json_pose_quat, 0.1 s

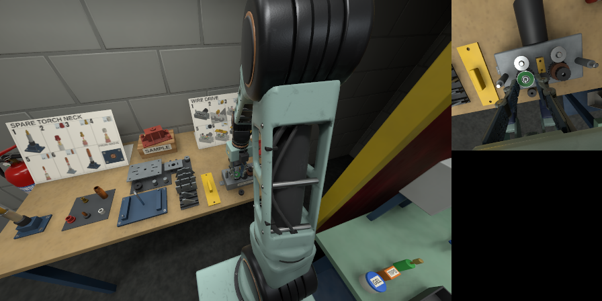R 403 -69 933, 1 0 -100, 5 -100 0, 35. Base. Camera -1 111 1477, 71 -22 -67, -29 -96 0
{"arm": {"position": [0.403, -0.069, 0.933], "rotation": [0.002, -1.000, -0.026, -0.004], "gripper": 0.035}, "base": [0.000, 0.000, 0.000]}

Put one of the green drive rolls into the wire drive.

{"arm": {"position": [0.402, -0.070, 0.932], "rotation": [0.002, -1.000, -0.026, -0.003], "gripper": 0.050}}
